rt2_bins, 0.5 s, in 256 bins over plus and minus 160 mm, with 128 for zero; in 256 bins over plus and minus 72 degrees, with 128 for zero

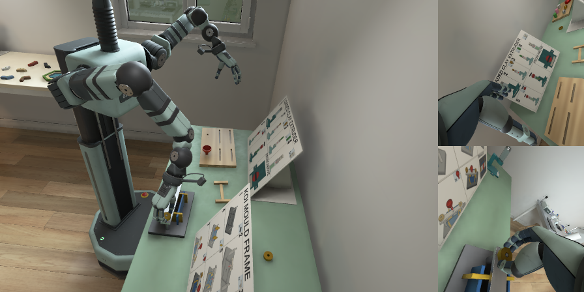R 468 -282 86, 1 1 -100, -15 -99 -1, 22, tips 11 21 104, 20 54 105, 5 56 105, -9 36 47. L 400 299 330, 0 0 -100, -100 0 0, 81, tips 13 10 103, 18 -89 104, 3 -89 105, -11 -90 102. Base. Camera 826 -723 792, -32 73 -60, 90 43 6

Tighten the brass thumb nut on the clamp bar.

0 128 128 128 128 128 83 233 129 128 127 128 128 128 128 128 128 128 128 128 128 128 128 128 128 128 0 128 128 128 128 128 128 128 128 128 128 128 128 128 128 128
